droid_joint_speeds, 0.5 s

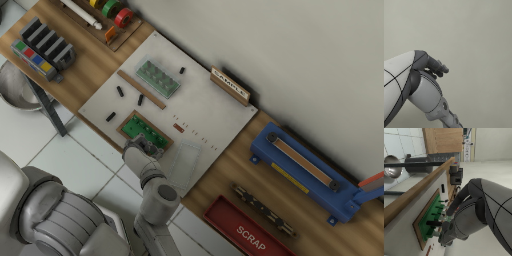R joints -16 57 -47 124 -26 -10 -6, 386 -211 52, 76 3 -65, 3 100 9, 4, tips 17 36 122, 18 67 124, 7 47 75, -11 44 67. L joints 73 53 -2 139 -120 88 -65, 442 54 699, 36 -89 -28, -91 -26 -33, 104, tips 9 10 133, 25 -112 135, 7 -113 135, -11 -113 131. Torso joints 879. Camera -13 -516 1665, 29 13 -95, 44 -90 1

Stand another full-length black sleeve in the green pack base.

[0.56, 0.00, -0.31, 0.30, 0.84, -0.82, 0.58, 0.93, 0.000, 0.000, 0.000, 0.000, 0.000, 0.000, 0.000, 0.000, 0.002, 0.000, 0.000, 0.002, 0.00, 0.00, 0.00, 0.00, 0.00, 0.00, 0.00, 0.00, 0.000, 0.000, 0.000, 0.000, 0.000, 0.000, 0.000, 0.000, 0.000, 0.000, 0.000, 0.000, 0.000]
